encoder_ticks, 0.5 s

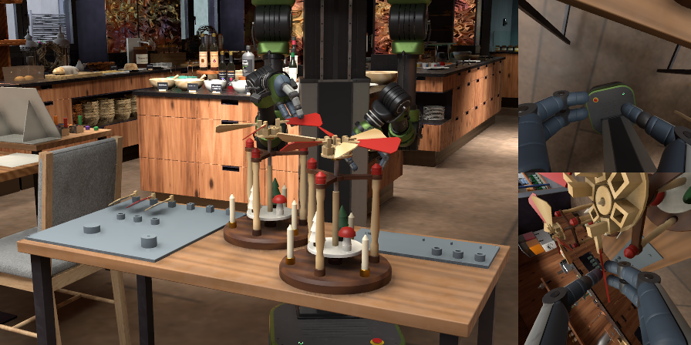R joints 7 4 130 37 -48 168, 615 -168 306, 69 41 -59, -64 -4 -77, 3, tips 0 -11 144, 12 8 146, -12 9 146. L joints -18 -6 129 45 -107 108, 382 39 109, 14 -9 -99, -29 -96 4, 40, tips 0 29 129, 12 -28 131, -12 -28 130. Torso joints 612. Base. Camera 2404 -277 539, -98 0 -21, 0 100 -1
2128,2091,3528,2474,1503,3955,3,0,-11,144,12,8,146,-12,9,146,1844,1982,3520,2558,830,3276,40,0,29,129,12,-28,131,-12,-28,130,612,0,0,2048

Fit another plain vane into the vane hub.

2168,2083,3617,2441,1387,3922,14,0,-16,145,12,15,146,-12,15,147,1844,1982,3520,2558,830,3276,40,0,29,129,12,-28,131,-12,-28,130,612,0,0,2048
